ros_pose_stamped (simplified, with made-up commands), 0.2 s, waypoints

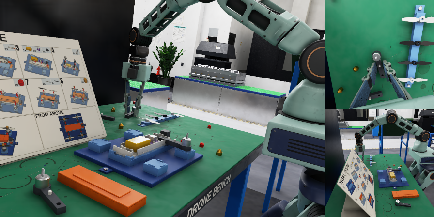R 640 -78 22, 0 0 -100, -97 -25 0, 23. Base. Camera -10 855 287, 47 -86 -21, -85 -50 13
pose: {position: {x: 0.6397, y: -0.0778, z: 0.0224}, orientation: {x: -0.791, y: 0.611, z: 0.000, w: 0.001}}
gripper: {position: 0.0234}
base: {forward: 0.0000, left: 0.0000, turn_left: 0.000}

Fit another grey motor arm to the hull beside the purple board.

pose: {position: {x: 0.6397, y: -0.0776, z: 0.0225}, orientation: {x: -0.791, y: 0.611, z: -0.001, w: 0.001}}
gripper: {position: 0.0092}
base: {forward: -0.0001, left: -0.0002, turn_left: 0.000}
